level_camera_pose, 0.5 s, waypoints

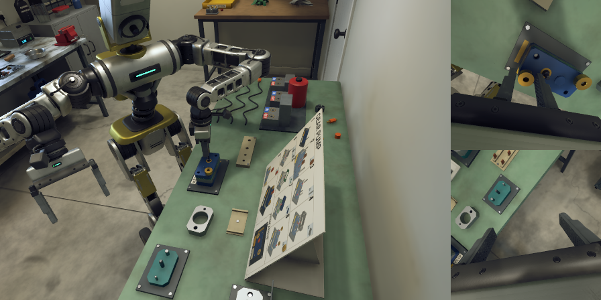R -371 494 414, 29 88 -37, -80 0 -60, 110. L -107 629 749, 0 100 0, 2 0 -100, 32. Base. Camera 1558, -4 65 76, 100 6 0
R407623353529588463420500440110 L473657437500600500502500400032 B500500500

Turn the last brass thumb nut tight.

L473657437500600500545500410032
